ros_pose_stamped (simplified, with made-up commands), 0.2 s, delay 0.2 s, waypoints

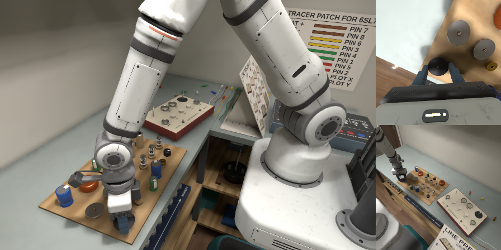R 429 270 30, 0 0 -100, 59 -81 0, 53. Base. Camera 174 556 537, 29 -80 -52, -93 -37 6
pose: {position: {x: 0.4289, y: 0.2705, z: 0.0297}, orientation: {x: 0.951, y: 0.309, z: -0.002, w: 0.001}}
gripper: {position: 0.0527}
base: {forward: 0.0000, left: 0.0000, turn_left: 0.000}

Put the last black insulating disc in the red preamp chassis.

pose: {position: {x: 0.4417, y: 0.2357, z: 0.0593}, orientation: {x: 0.952, y: 0.305, z: -0.001, w: -0.003}}
gripper: {position: 0.0428}
base: {forward: 0.0004, left: 0.0000, turn_left: -0.001}
